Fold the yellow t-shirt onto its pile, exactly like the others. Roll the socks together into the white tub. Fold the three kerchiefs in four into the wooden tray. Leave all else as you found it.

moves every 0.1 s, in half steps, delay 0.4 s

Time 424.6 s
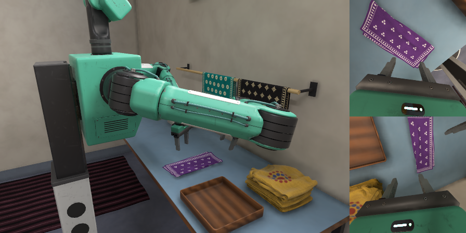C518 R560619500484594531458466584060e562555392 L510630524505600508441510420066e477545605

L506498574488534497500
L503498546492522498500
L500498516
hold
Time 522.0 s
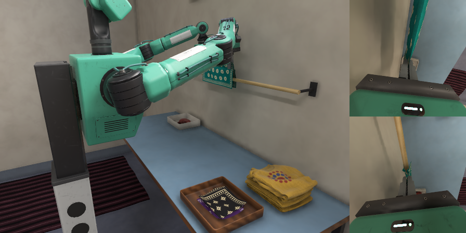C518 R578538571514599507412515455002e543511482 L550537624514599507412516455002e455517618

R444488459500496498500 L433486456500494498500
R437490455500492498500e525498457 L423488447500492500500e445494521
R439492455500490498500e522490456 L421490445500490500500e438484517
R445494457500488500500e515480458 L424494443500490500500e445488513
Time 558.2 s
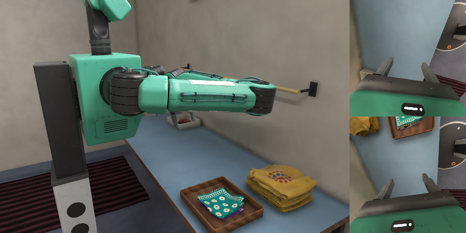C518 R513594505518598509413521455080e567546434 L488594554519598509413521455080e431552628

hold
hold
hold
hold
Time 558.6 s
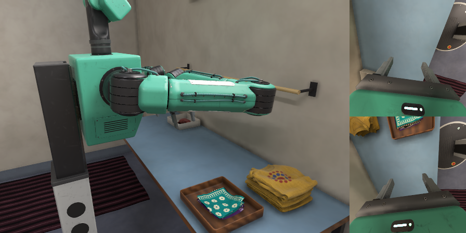C518 R513594505518598509413521455080e567547434 L488594554519598509413521455080e431552628

hold
hold
hold
hold
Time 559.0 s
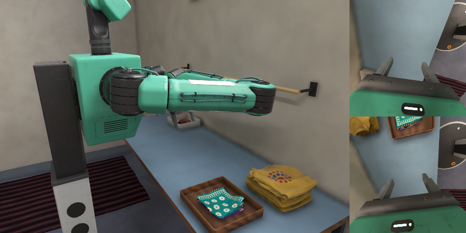C518 R513594505518598509413521455080e567546434 L488594554519598509413521455080e431552628

hold
hold
hold
hold
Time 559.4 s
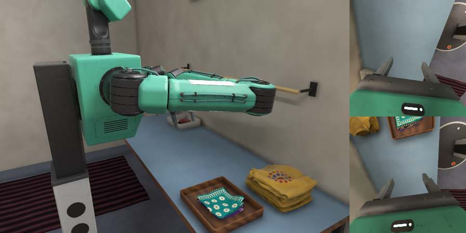C518 R513594505518598509413521455080e567546434 L488594554519598509413521455080e431552628

done
